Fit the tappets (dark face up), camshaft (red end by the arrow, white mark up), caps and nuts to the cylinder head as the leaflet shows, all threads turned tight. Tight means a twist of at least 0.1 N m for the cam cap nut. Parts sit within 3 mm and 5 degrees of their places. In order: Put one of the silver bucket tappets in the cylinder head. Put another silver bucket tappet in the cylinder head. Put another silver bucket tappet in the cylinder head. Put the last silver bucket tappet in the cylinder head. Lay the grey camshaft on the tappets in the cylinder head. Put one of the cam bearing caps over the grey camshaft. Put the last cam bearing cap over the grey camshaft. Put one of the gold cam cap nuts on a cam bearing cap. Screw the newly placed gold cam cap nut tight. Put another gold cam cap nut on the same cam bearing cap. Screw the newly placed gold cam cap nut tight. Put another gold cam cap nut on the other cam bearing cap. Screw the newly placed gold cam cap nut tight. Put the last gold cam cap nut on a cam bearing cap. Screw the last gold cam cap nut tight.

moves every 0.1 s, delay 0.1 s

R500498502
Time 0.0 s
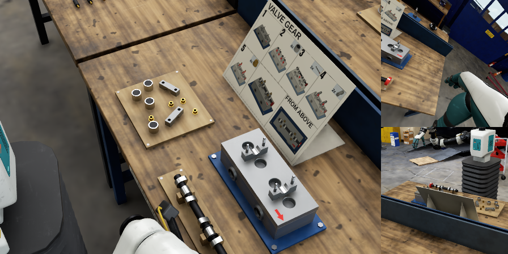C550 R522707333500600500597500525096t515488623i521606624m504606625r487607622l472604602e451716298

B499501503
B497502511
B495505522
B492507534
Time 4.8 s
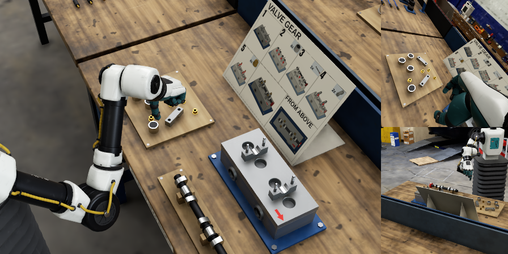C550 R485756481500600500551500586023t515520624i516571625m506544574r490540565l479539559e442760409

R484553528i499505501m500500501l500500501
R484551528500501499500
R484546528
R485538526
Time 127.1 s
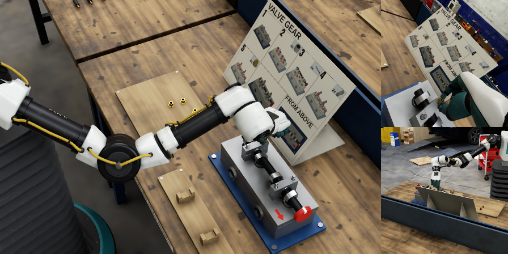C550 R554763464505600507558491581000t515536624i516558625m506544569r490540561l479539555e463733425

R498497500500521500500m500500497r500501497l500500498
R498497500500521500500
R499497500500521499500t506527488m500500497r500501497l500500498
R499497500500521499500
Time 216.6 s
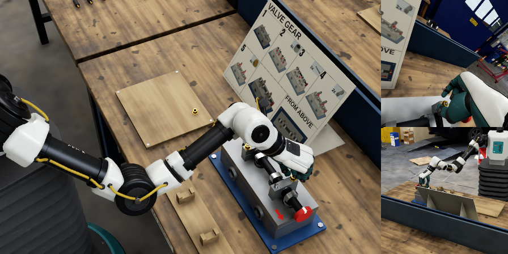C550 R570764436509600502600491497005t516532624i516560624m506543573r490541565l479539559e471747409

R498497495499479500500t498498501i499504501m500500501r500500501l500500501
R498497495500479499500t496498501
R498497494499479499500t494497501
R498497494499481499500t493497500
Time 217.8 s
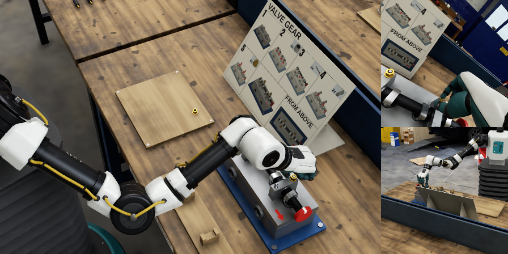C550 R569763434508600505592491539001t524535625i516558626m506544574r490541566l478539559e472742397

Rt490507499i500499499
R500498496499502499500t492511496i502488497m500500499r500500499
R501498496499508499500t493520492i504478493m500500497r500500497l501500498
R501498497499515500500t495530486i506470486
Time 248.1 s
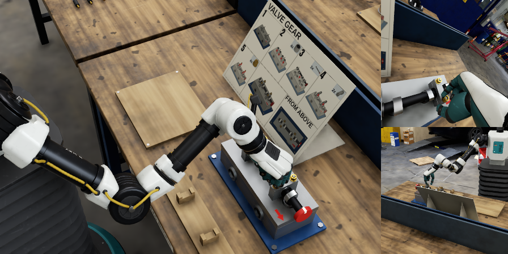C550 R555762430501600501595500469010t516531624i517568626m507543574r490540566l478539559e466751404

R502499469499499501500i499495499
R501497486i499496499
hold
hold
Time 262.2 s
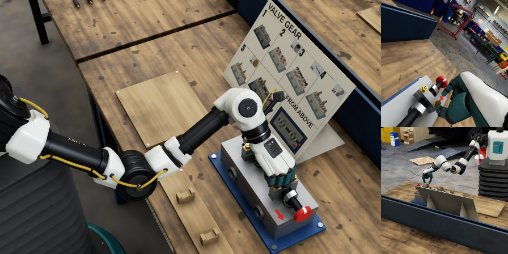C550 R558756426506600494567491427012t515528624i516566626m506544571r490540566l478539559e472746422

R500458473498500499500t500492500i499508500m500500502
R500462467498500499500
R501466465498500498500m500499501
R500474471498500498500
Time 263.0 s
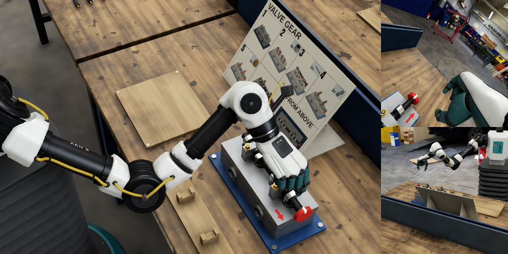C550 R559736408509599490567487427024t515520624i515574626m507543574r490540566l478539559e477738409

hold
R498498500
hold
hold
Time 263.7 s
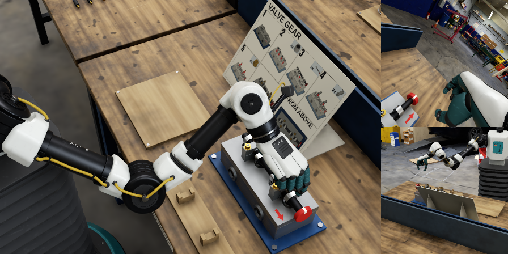C550 R559736408509599490567487427024t515520624i515574626m507543574r490540566l478539559e477738409

done
